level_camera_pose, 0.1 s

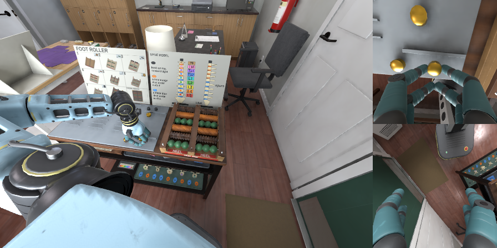R 397 286 -22, 0 100 0, -74 0 67, 112, tips 19 -66 131, 19 66 131, -19 66 131, -19 -66 131. L -213 509 341, 0 100 0, 100 0 -7, 20, tips 19 18 130, 19 -19 131, -19 -7 127, -19 7 127. Base. Head 33 49. Camera 549, 0 75 66, 100 0 0
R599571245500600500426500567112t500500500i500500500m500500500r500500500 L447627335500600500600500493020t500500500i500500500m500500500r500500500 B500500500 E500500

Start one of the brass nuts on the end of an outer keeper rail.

L451615336500600500600500495006t500492498i500514495m500502500r500498500
